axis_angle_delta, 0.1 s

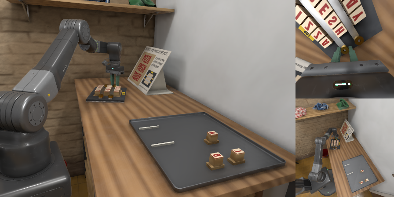R 579 504 40, 0 0 -100, -49 87 0, 25. Base. Camera 78 -677 365, 51 80 -31, 85 -52 5

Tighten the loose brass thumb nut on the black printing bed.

position: 0.0 0.0 0.0; rotation: 0.00 -0.02 -1.00 30.5; gripper: 0.0
base: 0.0 0.0 0.0
